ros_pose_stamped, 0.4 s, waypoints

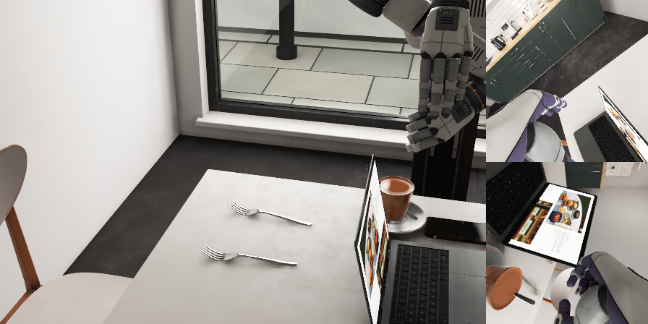R 430 -77 203, -21 -77 -61, 97 -26 -1, 10, tips 17 29 106, 18 65 108, 7 43 74, -9 40 66, -21 39 60. L 623 -46 394, 0 0 -100, -100 0 0, 96, tips 15 12 123, 21 -106 124, 4 -106 125, -13 -107 122, -28 -104 102. Camera 1664 -33 843, -83 -27 -49, -29 96 -3
right_pose: {position: {x: 0.4301, y: -0.0768, z: 0.2030}, orientation: {x: 0.710, y: 0.547, z: -0.354, w: 0.269}}
right_gripper: {position: 0.0098}
right_thumb: {thumb_x: 0.0174, thumb_y: 0.0291, thumb_z: 0.1062}
right_index: {index_x: 0.0178, index_y: 0.0647, index_z: 0.1075}
right_middle: {middle_x: 0.0067, middle_y: 0.0432, middle_z: 0.0738}
right_ring: {ring_x: -0.0095, ring_y: 0.0403, ring_z: 0.0657}
right_little: {little_x: -0.0214, little_y: 0.0391, little_z: 0.0596}
left_pose: {position: {x: 0.6232, y: -0.0458, z: 0.3936}, orientation: {x: 0.707, y: -0.707, z: 0.000, w: 0.000}}
left_gripper: {position: 0.0960}
left_thumb: {thumb_x: 0.0150, thumb_y: 0.0120, thumb_z: 0.1231}
left_index: {index_x: 0.0211, index_y: -0.1056, index_z: 0.1242}
left_middle: {middle_x: 0.0040, middle_y: -0.1062, middle_z: 0.1253}
left_ring: {ring_x: -0.0126, ring_y: -0.1069, ring_z: 0.1215}
left_little: {little_x: -0.0281, little_y: -0.1044, little_z: 0.1022}

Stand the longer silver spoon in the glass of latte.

right_pose: {position: {x: 0.4305, y: -0.0760, z: 0.2061}, orientation: {x: 0.709, y: 0.547, z: -0.354, w: 0.269}}
right_gripper: {position: 0.0102}
right_thumb: {thumb_x: 0.0174, thumb_y: 0.0292, thumb_z: 0.1062}
right_index: {index_x: 0.0172, index_y: 0.0653, index_z: 0.1075}
right_middle: {middle_x: 0.0067, middle_y: 0.0432, middle_z: 0.0740}
right_ring: {ring_x: -0.0095, ring_y: 0.0403, ring_z: 0.0658}
right_little: {little_x: -0.0216, little_y: 0.0397, little_z: 0.0590}
left_pose: {position: {x: 0.6232, y: -0.0456, z: 0.3936}, orientation: {x: 0.707, y: -0.707, z: 0.000, w: 0.000}}
